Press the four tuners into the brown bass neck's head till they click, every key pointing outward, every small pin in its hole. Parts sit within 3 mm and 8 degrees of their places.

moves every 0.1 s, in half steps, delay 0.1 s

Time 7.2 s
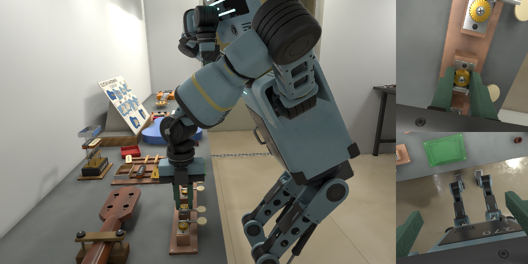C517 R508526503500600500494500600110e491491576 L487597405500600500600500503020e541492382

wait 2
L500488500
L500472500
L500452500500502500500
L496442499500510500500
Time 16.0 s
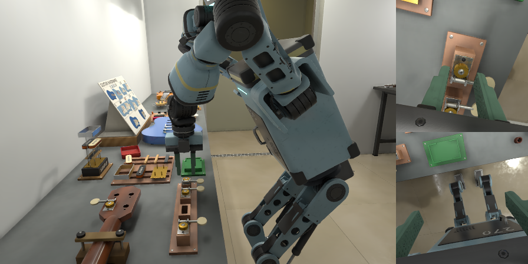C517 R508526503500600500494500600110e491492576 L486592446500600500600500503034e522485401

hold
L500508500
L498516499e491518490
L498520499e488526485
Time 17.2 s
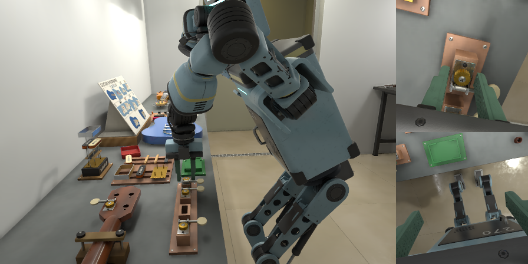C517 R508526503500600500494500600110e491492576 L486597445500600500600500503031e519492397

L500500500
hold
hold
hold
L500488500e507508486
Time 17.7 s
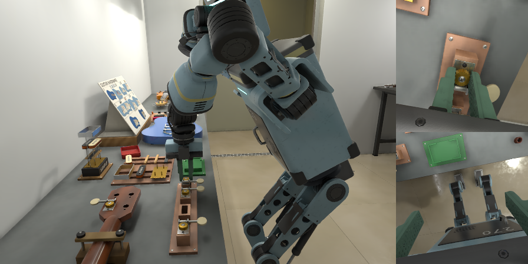C517 R508526503500600500494500600110e491492576 L486597445500600500600500503019e519492397

L500472500e518514472
L498452499500502500500e528516463
L496438499500508500500e531510466
L486440493500530500500
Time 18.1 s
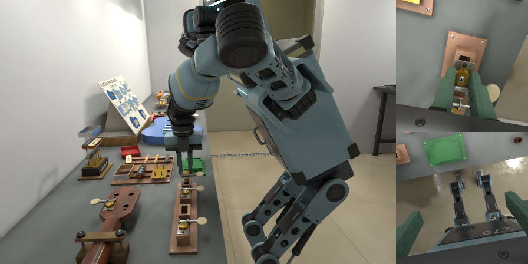C517 R508526503500600500494500600110e491492576 L486589445500600500600500501018e522494392

L475456487500556500500
L464476483500576500500e499546472
L453492477500590500500e487576464
L447502471500596500500e484560480
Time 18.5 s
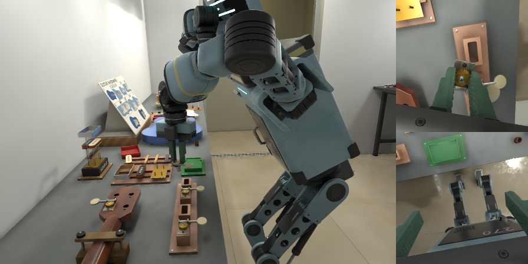C517 R508526503500600500494500600110e491492576 L480581443500600500590500457018e526498387

L446502473500596500500e484530497
L447500475500596500500e484520503
L445500474499598502500e482524502
L443500474499598502500e481534500
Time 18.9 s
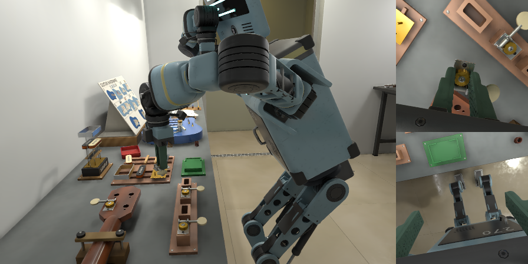C517 R508526503500600500494500600110e491492576 L468581437500600500539500408018e522507384

L444500472500598500500e480530503
L446502473500598500500e480518510
L445500474499598502500e478512514
L445500474499598502500e478514514
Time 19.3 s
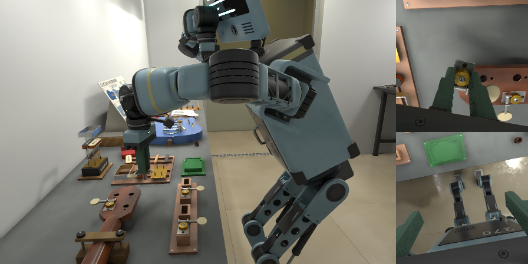C517 R508526503500600500494500600110e491491576 L456581431500600500467500405018e518513385

L446500473500596500500e478514515
L448502473500594500500e474514519
L451502476500594500500e476512519
L455502478499594502500e480514516
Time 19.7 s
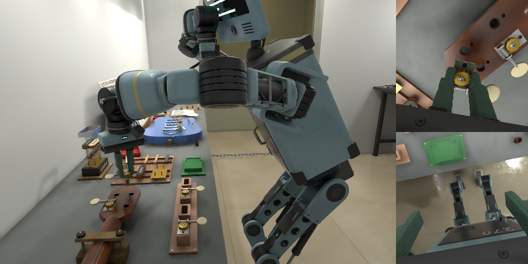C517 R508526503500600500494500600110e491492576 L444581425501600500413501450018e513516389

L465512484499576502500
L479524488500550500500
L491526495500526500500
L496518499
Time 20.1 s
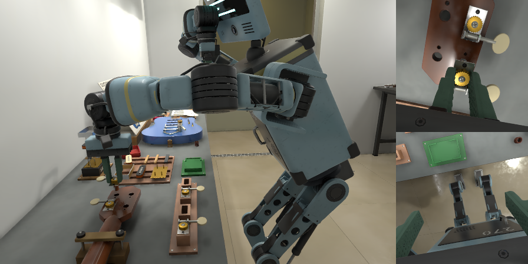C517 R508526503500600500494500600110e491491576 L438584422501600500400501497018e508520392

L500510500499502502500
hold
L500500500500500500500
L500500500
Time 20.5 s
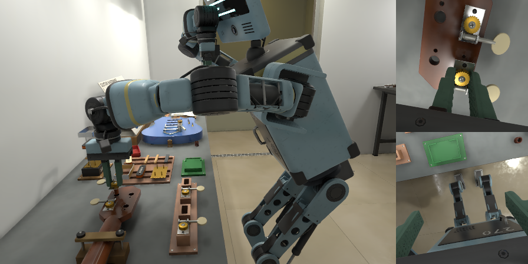C517 R508526503500600500494500600110e491491576 L438586422500600500400500499018e508521392

hold
hold
L503504499500502500500
L503512499
L500518500
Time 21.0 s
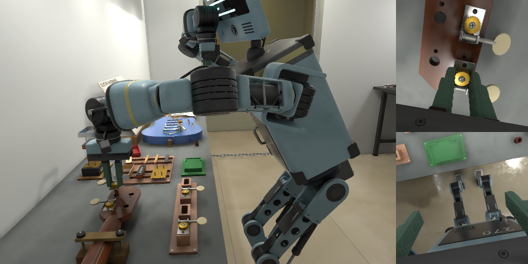C517 R508526503500600500494500600110e491491576 L438587422500600500400500500018e508521392

L500522500
L500524500
L500526500
L500528500
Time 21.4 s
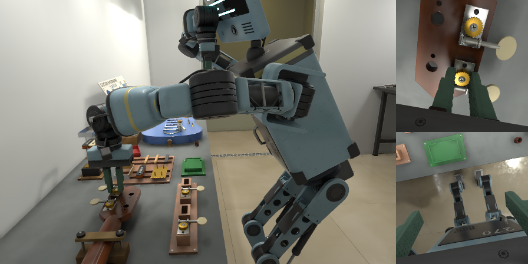C517 R508526503500600500494500600110e491492576 L438592422500600500400500500018e508523392

L501530503
L502544501
L502548501
L502548501
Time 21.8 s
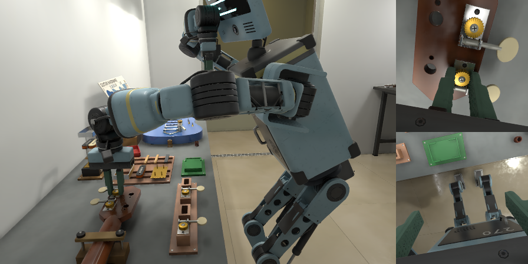C517 R509526503500600500494500600110e491491576 L438593422498600500400498499019e508524392

hold
hold
L502522501
L502502501
L502498501
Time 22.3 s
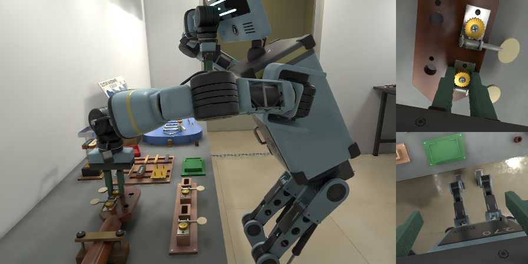C517 R508526503500600500494500600110e491492576 L438593422498600499400498499019e508524392

hold
hold
hold
L502498501501500496512
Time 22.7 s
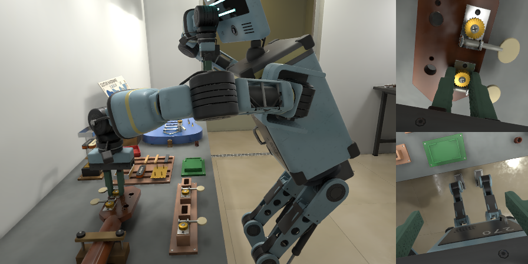C517 R508526503500600500494500600110e491492576 L438593422499600500400499499019e508523392

hold
L502498501
hold
L500498500
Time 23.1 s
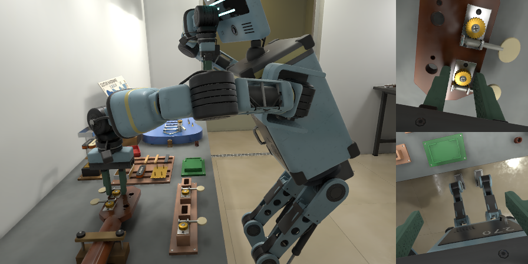C517 R508526503500600500494500600110e491491576 L438593422500600500400500499031e508523392

L500488500
L501476498500500500503
L510472491
L526474481
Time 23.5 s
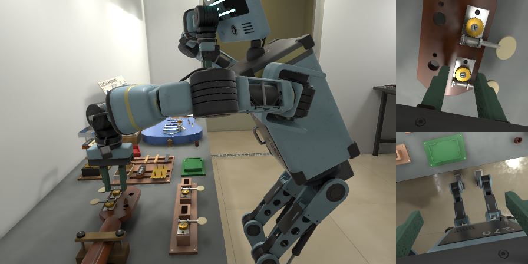C517 R508526503500600500494500600110e491491576 L439589421500600500400500500034e508522392

L549484464e548498455
L572494445e571506438
L590500432500498500500e590510430
L602500426
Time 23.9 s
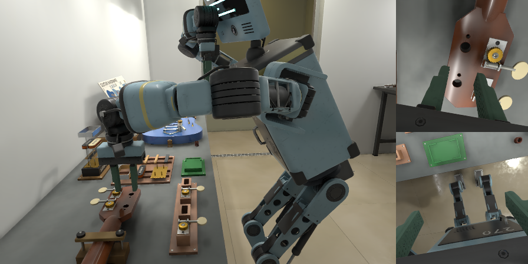C517 R508526503500600500494500600110e491492576 L451587412500600500400500499034e518521383

L606498423
L606500423
L601500425500498500500
L592502433
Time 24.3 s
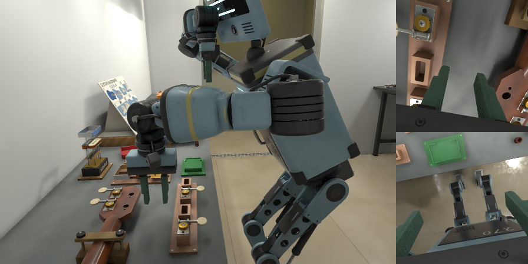C517 R508526503500600500494500600110e491492576 L474587395499600500400499498034e543525369

L569512448
L547520463499500497500
L524520481
L508518494
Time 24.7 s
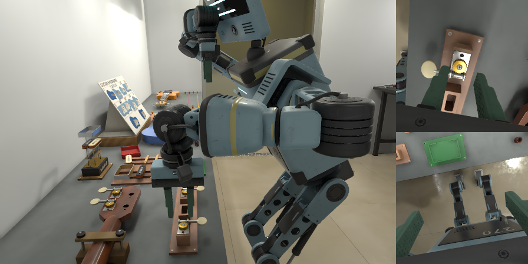C517 R508526503500600500494500600110e491491576 L488590385500600500400500498034e561533364

hold
L500504500
hold
hold
L499508502500498500497
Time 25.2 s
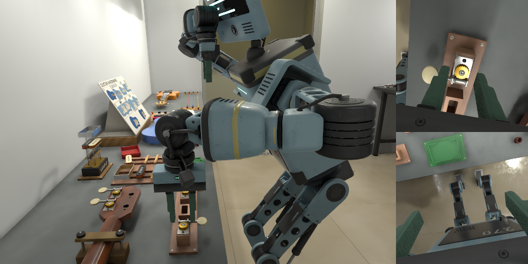C517 R508526503500600500494500600110e491491576 L488591385500600500400500498034e562534364

L499516502
L500520500
L500520500
L500516500
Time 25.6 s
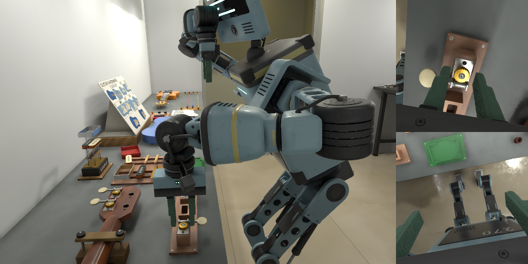C517 R508526503500600500494500600110e491491576 L488595385500600500400500497031e562534364

L500510500
hold
hold
L500500500500500500469
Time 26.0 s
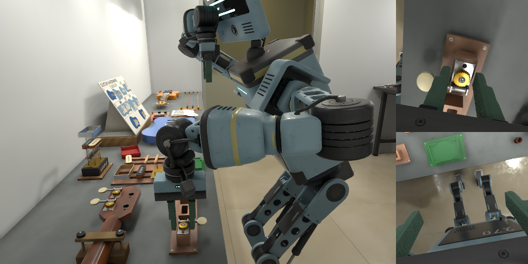C517 R508526503500600500494500600110e491491576 L488597385500600500400500497031e562534364

hold
hold
hold
hold
hold
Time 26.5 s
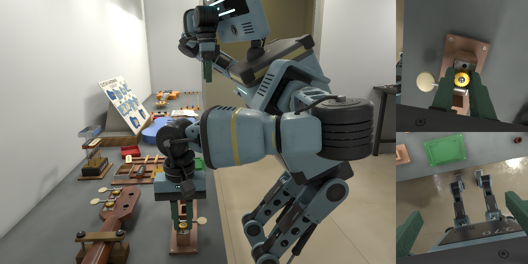C517 R508526503500600500494500600110e491491576 L488597385500600500400500497019e562534364

L500488500
L498474499
L497454501
L492440504
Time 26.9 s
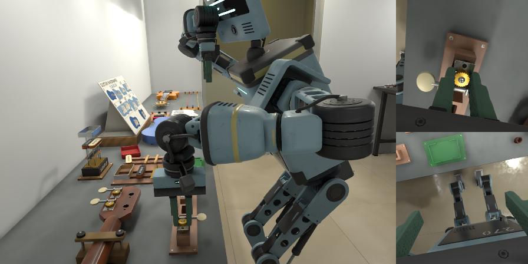C517 R508526503500600500494500600110e491491576 L488593385500600500400500497019e562534364

L476440513
L458452523
L432474536e423466515
L411492547e402468525
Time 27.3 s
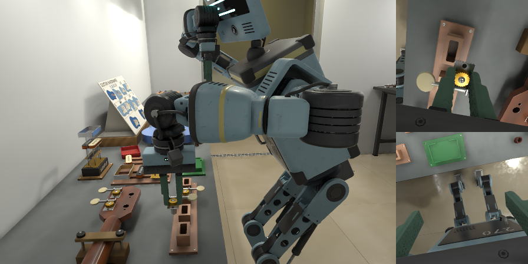C517 R508526503500600500494500600110e491491576 L481581389500600500400500497019e557529365

L397502557
L393502558
L406504552500502500500
L422506542
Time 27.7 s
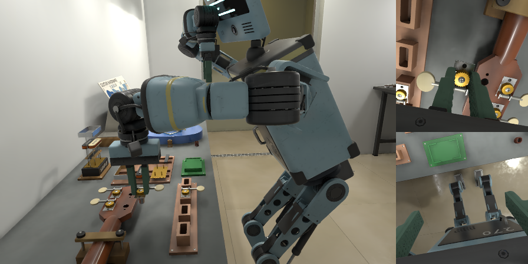C517 R508526503500600500494500600110e491491576 L459581401501600500400501497019e534522373

L446516528
L469524515
L488524504
L497516501
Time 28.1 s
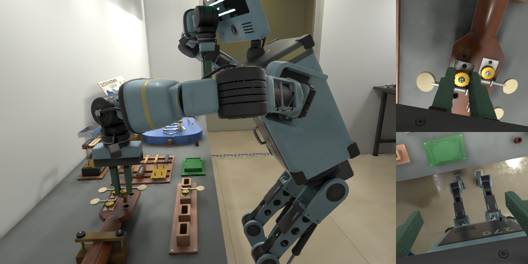C517 R508526503500600500494500600110e491491576 L449585406501600500400501498019e521521381

L500508500
hold
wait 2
L503500499
L504504499501502503500
